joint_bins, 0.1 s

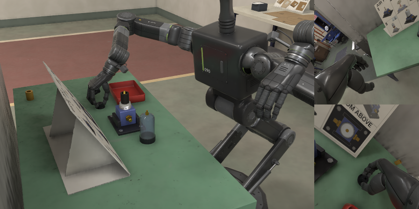R joints 116 59 -114 118 -124 65 -103, 519 -257 21, 0 0 -100, 99 -13 0, 20, tips 15 28 124, 24 62 125, 6 63 125, -10 43 56, -22 42 51. L joints 18 80 44 115 89 -108 19, 350 457 242, 0 0 -100, -100 0 0, 52, tips 15 -13 124, 21 -80 125, 4 -80 125, -12 -81 122, -28 -83 109. Torso joints 184. Base. Camera 1032 918 652, -51 -73 -45, -82 57 0

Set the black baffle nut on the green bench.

128 128 128 128 128 128 128 14 128 128 128 127 127 128 128 128 128 128 128 128 128 128 128 128 128 128 128 128 128 128 139 128 128 128 128 128 128 128 128 128 128 128 128 128 128 128 128 128 128 128
